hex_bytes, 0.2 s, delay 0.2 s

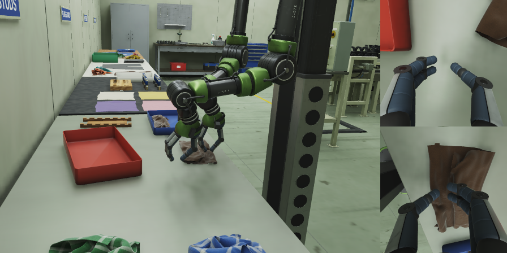R 90 458 1250, -13 99 -2, -97 -13 -20, 14, tips 0 -16 146, 12 15 147, -12 15 147. L -28 429 1074, -31 94 14, 90 24 36, 27, tips 0 22 146, 12 -21 146, -12 -21 146. Base. Camera 1316, 1 29 96, 100 -4 0

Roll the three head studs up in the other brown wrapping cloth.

8097FE85480A8037FDE31800800800800800800800800800800800800800800800C99800800800800800800800800800800800800
